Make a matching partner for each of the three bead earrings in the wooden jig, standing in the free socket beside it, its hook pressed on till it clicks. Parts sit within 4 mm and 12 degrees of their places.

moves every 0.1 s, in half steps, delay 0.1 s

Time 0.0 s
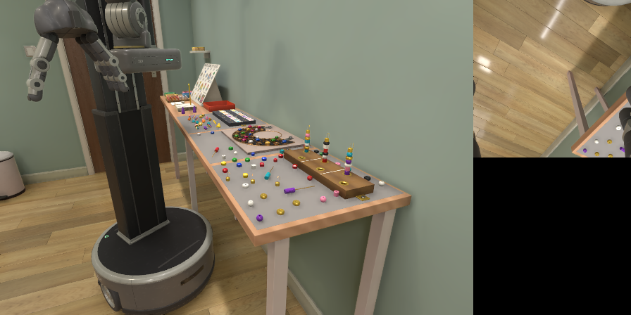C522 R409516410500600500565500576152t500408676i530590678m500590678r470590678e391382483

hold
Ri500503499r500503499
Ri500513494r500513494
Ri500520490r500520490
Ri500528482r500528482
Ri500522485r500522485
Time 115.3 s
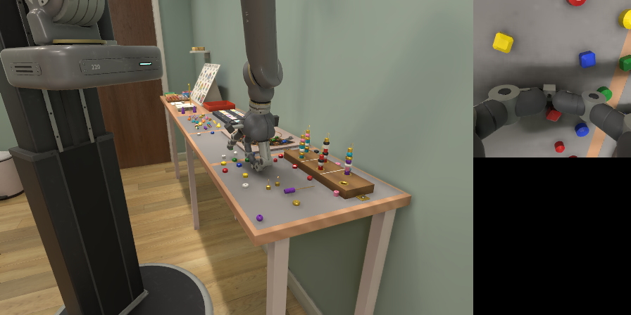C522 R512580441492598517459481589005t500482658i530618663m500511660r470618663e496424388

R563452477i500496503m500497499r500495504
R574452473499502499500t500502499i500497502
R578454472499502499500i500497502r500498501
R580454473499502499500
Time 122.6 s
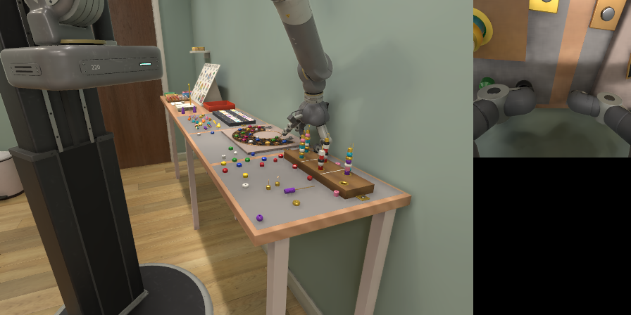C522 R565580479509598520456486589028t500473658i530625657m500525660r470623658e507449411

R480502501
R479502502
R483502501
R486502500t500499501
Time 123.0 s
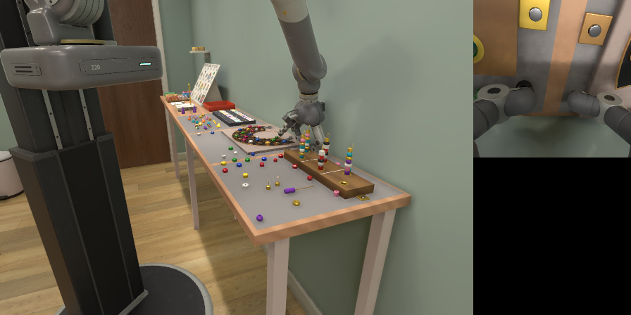C522 R561581480509598520456486589028t500473658i530625657m500525660r470623658e507446412

hold
R496502499
hold
Rt500498501
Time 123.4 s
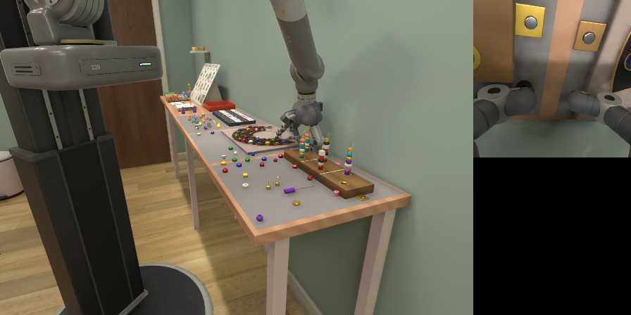C522 R560580480509598520456486589028t500473658i530625657m500525660r470623658e507445412

hold
R500496500499502501500
R500488497499504504500
R505484489497508509500
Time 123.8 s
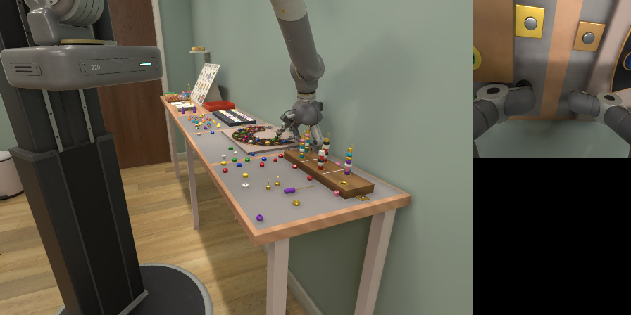C522 R560580480508598519457486589029t500472658i530625657m500525660r470623658e507445412

R512488473495512511500t500501500
R513496468496512513500
R508500477498508511500
R504500487497506506500
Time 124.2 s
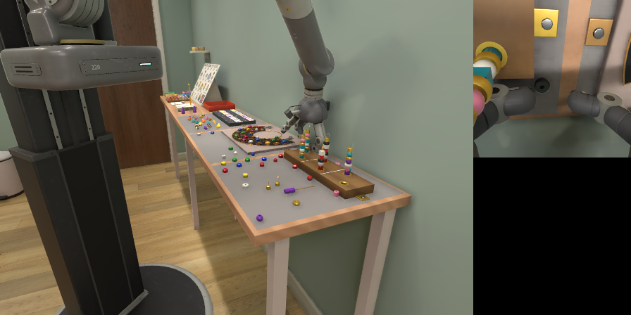C522 R562578474501599516465485593028t500473658i530625657m500525660r470623658e507446410

hold
R500500500500500500500
hold
hold
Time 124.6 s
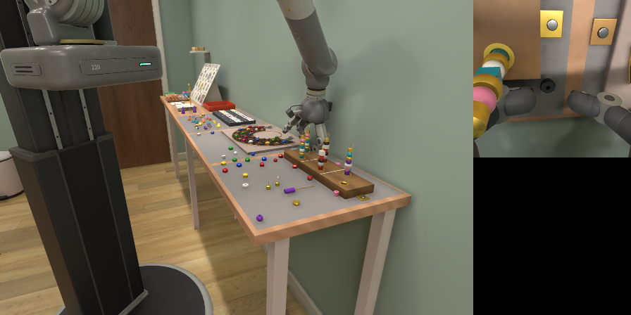C522 R562578473500599516467485593028t500473658i530625657m500525660r470623658e507447410

R500506500t500505500m500495500
R500514500
R500520500m500495500
R500520500t500504500m500495500e504520496
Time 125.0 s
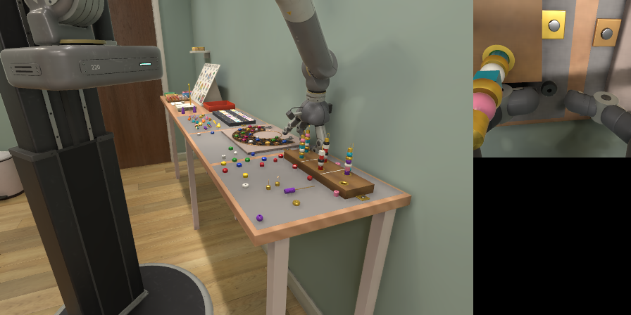C522 R562580473500599516467485593021t500477658i530625657m500521660r470623658e507448410

R500512500m500495500e504516496
R500506500t500503500m500495500e501506501
Rt500504499m500495500
Rt500504500m500495500
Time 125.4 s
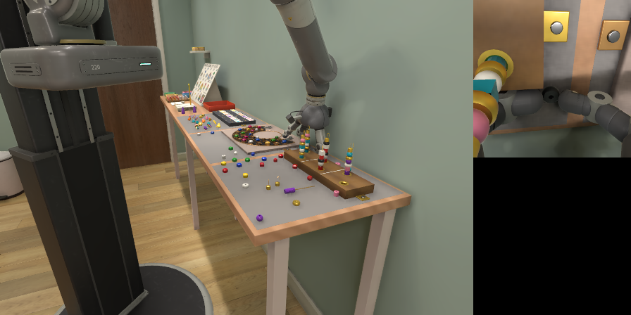C522 R562583473500599516467485593012t500480658i530625657m500515660r470623658e508451410

Rt500504500m500495500
Rt500500499m500499499
Rt500501498i500497503m500497497r500499501
Ri500494505r500497503
Rt500502499i500494505m500495498r500496504
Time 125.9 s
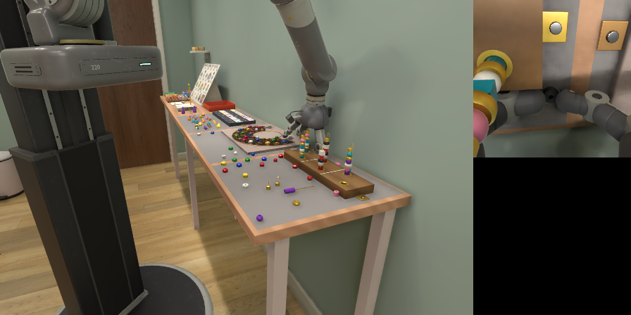C522 R562583474500599516467485593009t500481658i530624657m500514660r470623659e508451410

Ri500495504r500496504
R501498499i500495504
R501488499i500494504r500498502
R500472500m500496498r500498502
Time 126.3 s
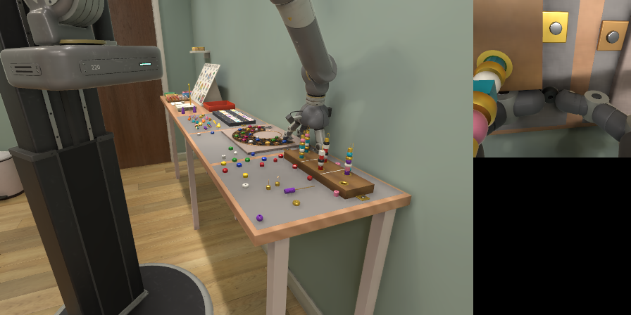C522 R562583474500599516467485593009t500481658i530618663m500513660r470618663e508451410

R499444501i500497502r500497502
R500420500i500497502r500499501
R500408492
R497404480497498500500
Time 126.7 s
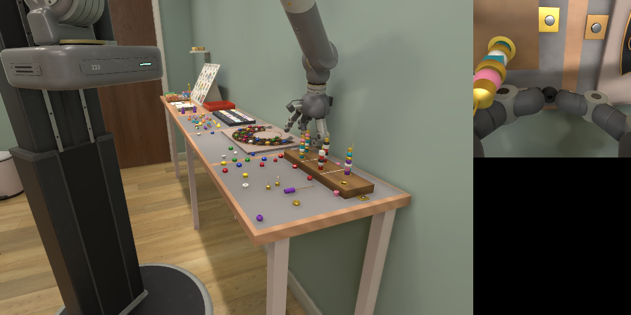C522 R562571474501599516467485593009t500481658i530612667m500513660r470613667e506442408

R496418452497496500500
R493440425496496502500
R494460404496496502500
R491474398496496499500
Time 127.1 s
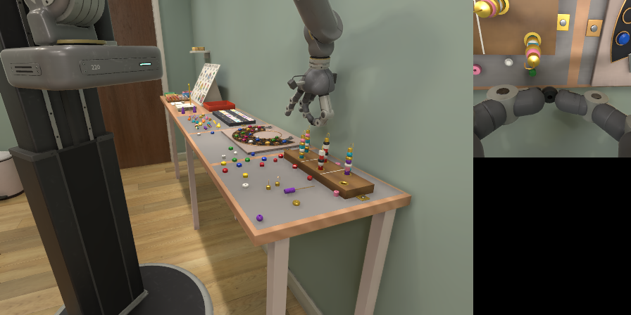C522 R561554464501599514465488593009t500481658i530611668m500513660r470616664e500428400

R489482397496496499500
R491486396494496500500
R492492397494496500500e477484443
R491502404496496502500
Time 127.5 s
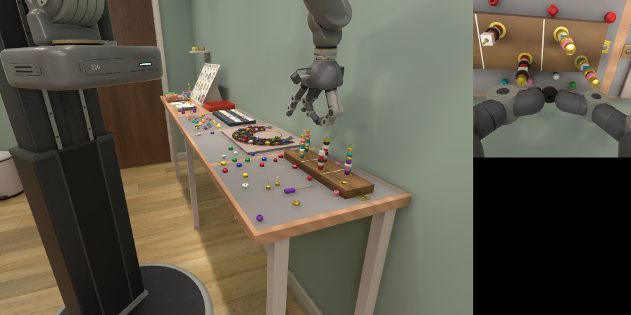C522 R559549441501599511462491592009t500481658i530611668m500513660r470616664e494420388

R493518428497496500500
R497532453
R498534479
R498524493497500500500
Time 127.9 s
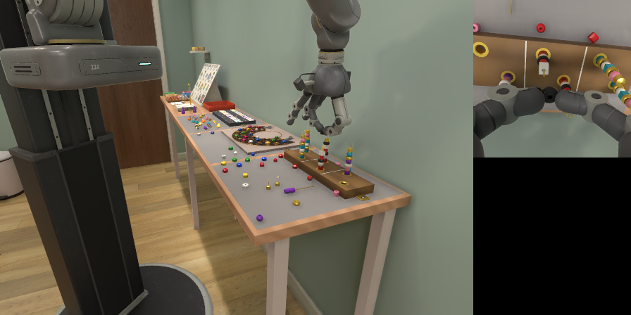C522 R557552425502600509459493591009t500481658i530610668m500513660r470616664e491421379

R499512501
hold
hold
hold
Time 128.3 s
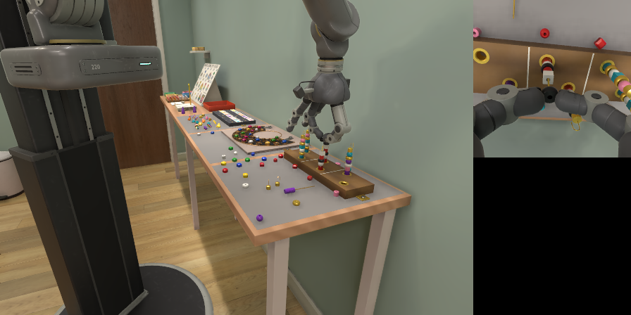C522 R557556424501600508459494591009t500481658i530610668m500513660r470616664e493422379

R500506500
R500514500
R500516500
R500514500
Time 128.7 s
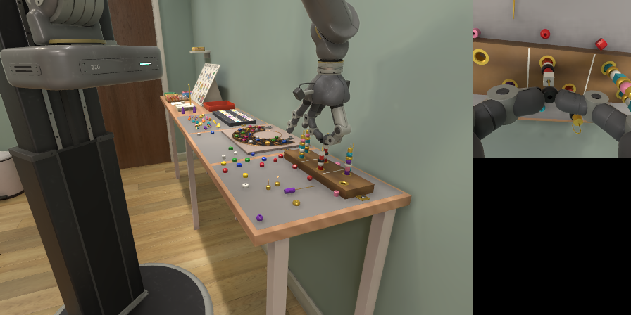C522 R557557424501600507459494591009t500481658i530610668m500513660r470616664e493423379

R500514500
R500516500
R500516500
R500512500
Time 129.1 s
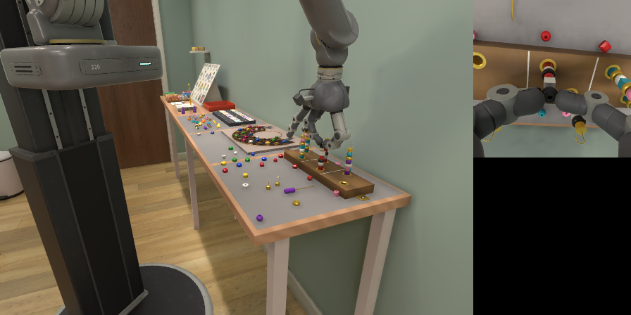C522 R557561424501600507459494591009t500481658i530610668m500513660r470616664e494425380

R500506500
hold
hold
Rt500502499m500497499
Rt500501500m500499500
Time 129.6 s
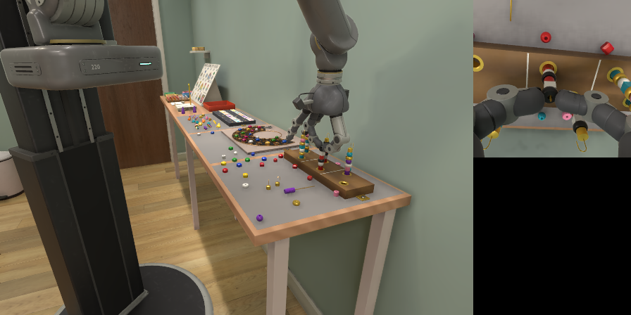C522 R557562424501600507459494591009t500481658i530610668m500513660r470616664e495426380

Rt500499500m500501500
Rt500497500m500502500
Rt500496500m500504500
Rt500490500i500506496m500512500r500503497
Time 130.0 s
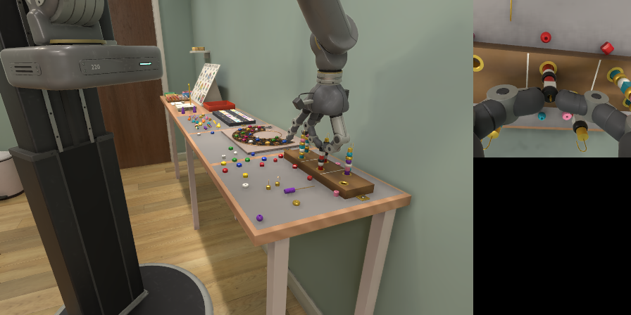C522 R557562424501600507459494591010t500480658i530610668m500514660r470616664e495426380

Rt500494500i500510493r500506495
Ri500511492
Ri500508493m500503500r500505496
Ri500505496r500505495
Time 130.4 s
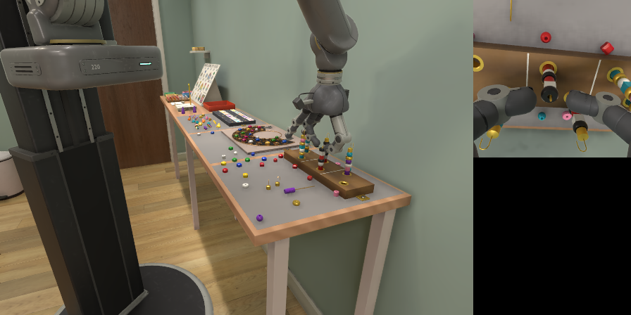C522 R557562424501600507459494591028t500473658i530619662m500524660r470619662e495426380

Ri500503497
Rr500503497
Ri500501499r500503497
Rr500503497
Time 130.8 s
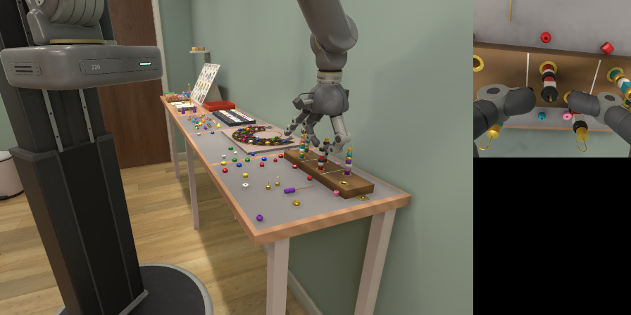C522 R557562424501600508459494591029t500473658i530624658m500525660r470620661e495426380

R499498499
R491492497500502500500r500503497
R481484494501506501500r500503497
R460478484501516501500r500503497
R438480475501526501500r500503497
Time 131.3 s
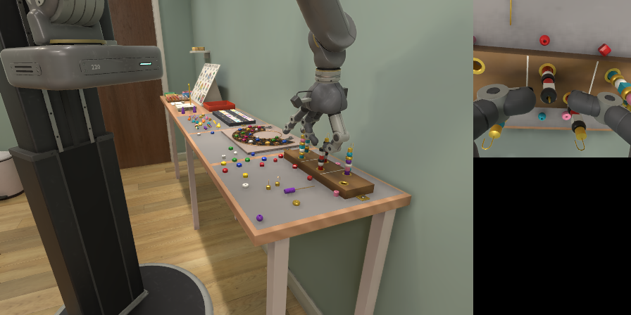C522 R555561423501600508461493592029t500473658i530625657m500525660r470618663e493424379

R423502469502532504500
R417528466503536506500r500505496
R423546469503536506500r500506495
R430550473502534504500
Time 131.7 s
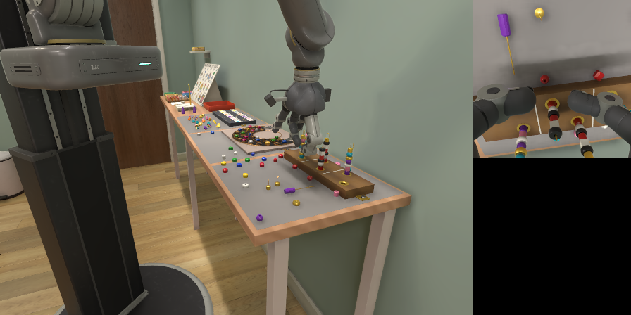C522 R539561417501600509484491598029t500473658i530625657m500525660r470616665e487416376

R443548479502528504500r500505496
R460540484501522501500r500505496
R477532489501514501500r500505496
R490520496501506501500r500504497
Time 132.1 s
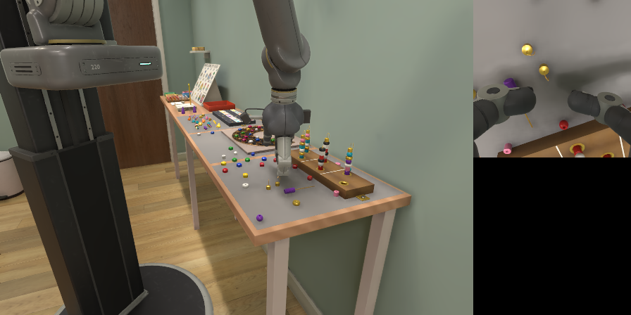C522 R527572412501599510506490599029t500473658i530625657m500525660r470621660e488416377

R497510500
hold
hold
hold
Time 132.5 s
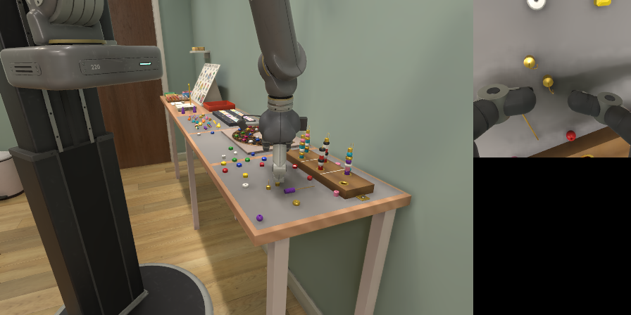C522 R526574412501599511509489599029t500473658i530625657m500525660r470624658e489418377

R500512500t500505500m500494500
R500524500
R501530501
R501528499t500504500m500494500
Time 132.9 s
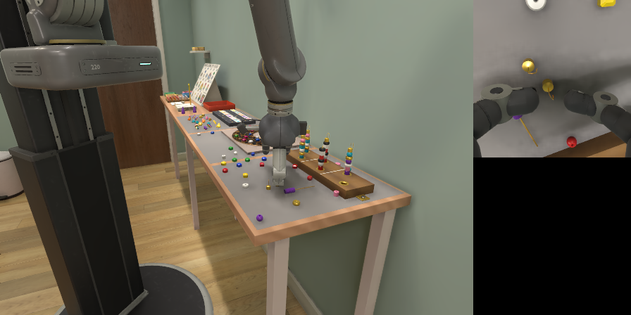C522 R526578412501599511509489599021t500476658i530625657m500520661r470624658e490420378

R499520499m500494500
R500510500499500499500t500503500
R500506500t500504499m500494499
Rt500504499m500494499
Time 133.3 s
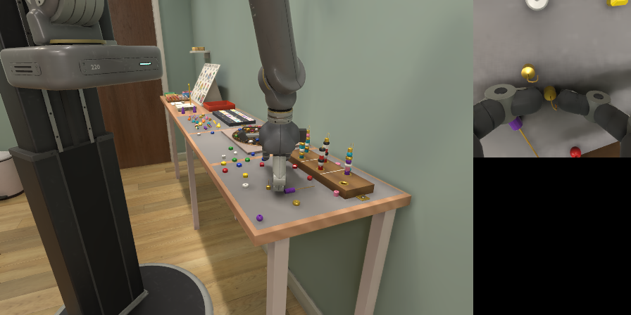C522 R526582412501599510509490599012t500479659i530625657m500514660r470624658e493423379

Rt500504500m500495500
Rt500504500m500495500
Rt500500499m500499500
Rt500501499i500496503m500497498r500499501
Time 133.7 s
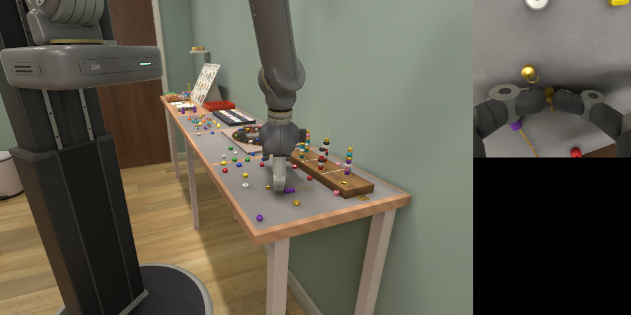C522 R526582412501599510509490599005t500482659i530625657m500510661r470624658e493423380

R500498500t500502498i500493506m500496497r500496503
R500488500i500493506m500496497r500494505
R500472500t500504498i500492506m500494497r500493506
R499448499i500492506m500493497r500492506
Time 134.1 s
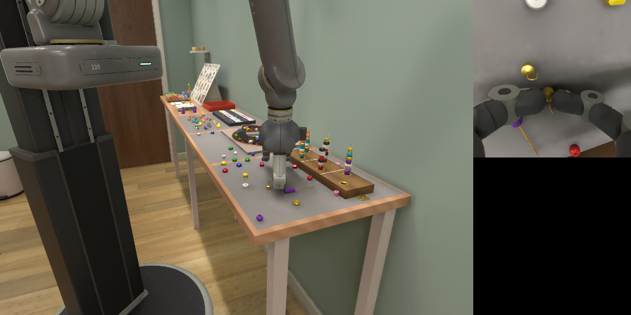C522 R526580412501599510509490599004t500482658i530618662m500510660r470619662e493422380

R499428499500502500500t500505498i500492506m500493496r500492506
R500424500500510500500i500492505m500492496r500493505
R501428501501522501500i500492505r500492505
R509436505501542501500i500492505r500493505
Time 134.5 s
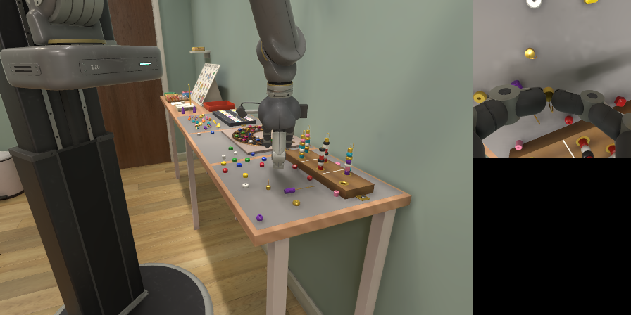C522 R526565412502599510514490598004t500482658i530609669m500510660r470611668e485412378

R519444506499558501500i500492505r500494504
R532452513499564501500i500492504r500496502
R542460517500564500500i500495502r500501499
R549470518500564500500i500497501r500500499
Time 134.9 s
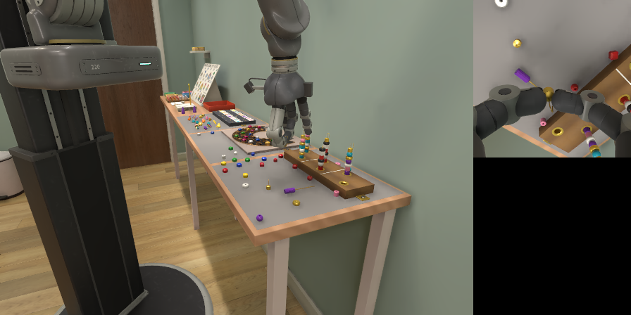C522 R531553414506599508555490583004t500482658i530599675m500510661r470603673e479402383

R553478519500564500500i500496501r500497501
R556486522500562500500
R556492522500562500500r500494503
R556502522500564500500r500494503
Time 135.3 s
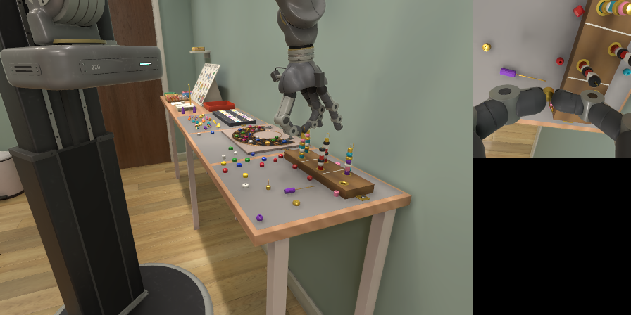C522 R543549418509600504588490547004t500482658i530594676m500510661r470601673e480401393

R554510521500564500500
R550520520500560500500e530530544
R543526516499556499500e530534541
R530524509499536499500e521526530
